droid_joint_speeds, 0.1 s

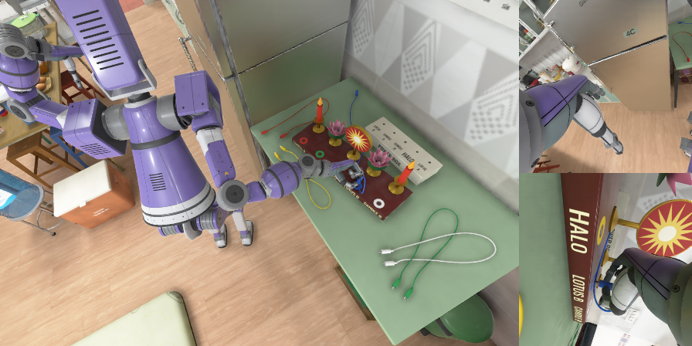R joints -37 6 66 105 -18 -38 16, -148 -701 59, -68 -62 -40, 65 -75 5, 2, tips 16 34 106, 20 57 108, 6 45 62, -10 43 55. L joints 127 67 -22 130 124 -111 42, 267 218 429, 0 0 -100, -82 57 0, 96, tips 15 12 123, 21 -106 124, 4 -106 125, -13 -107 122. Torso joints 395. Base. Camera -556 -434 924, 51 11 -85, -8 -98 -17

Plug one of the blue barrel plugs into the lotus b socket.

[0.03, -0.01, -0.01, -0.02, -0.03, 0.01, 0.00, 0.99, 0.000, 0.000, 0.000, 0.000, 0.000, 0.000, 0.000, 0.000, 0.000, 0.000, 0.000, 0.000, -0.01, 0.01, 0.00, 0.00, 0.00, 0.00, -0.01, 0.00, 0.000, 0.000, 0.000, 0.000, 0.000, 0.000, 0.000, 0.000, 0.000, 0.000, 0.000, 0.000, 0.000, 0.000, 0.000, 0.00]
